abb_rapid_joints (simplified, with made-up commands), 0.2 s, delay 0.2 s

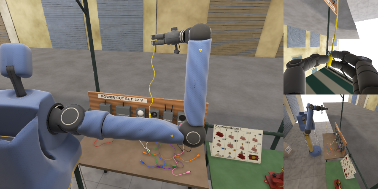R joints 129 96 -59 100 -79 52 -4, 445 -613 1028, 63 76 -18, -77 64 0, 5, tips 0 -16 158, 15 11 160, -15 11 160. Torso joints 914. Base. Camera -585 -667 1197, 88 12 -46, 13 -99 -1
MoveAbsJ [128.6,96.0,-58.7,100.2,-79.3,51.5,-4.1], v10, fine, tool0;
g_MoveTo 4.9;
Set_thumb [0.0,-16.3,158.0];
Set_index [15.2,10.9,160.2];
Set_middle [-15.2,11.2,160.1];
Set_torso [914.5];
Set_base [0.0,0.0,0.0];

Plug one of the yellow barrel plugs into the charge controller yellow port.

MoveAbsJ [120.5,97.4,-53.3,104.5,-74.4,52.4,-0.3], v200, fine, tool0;
g_MoveTo 0.0;
Set_thumb [0.0,-8.3,154.0];
Set_index [15.2,2.5,155.3];
Set_middle [-15.2,1.6,153.7];
Set_base [0.0,0.2,0.0];
